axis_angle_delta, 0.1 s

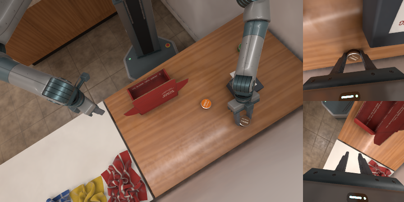R 605 -312 222, 0 0 -100, 81 59 0, 38. L 836 335 16, 49 9 -87, -19 98 0, 55. Base. Camera 869 -17 922, -30 -7 -95, 29 94 -16

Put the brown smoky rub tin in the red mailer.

right position: 0.0 0.0 0.0
left position: 0.0 0.0 1.2; gripper: 5.1
base: 0.0 0.0 0.0
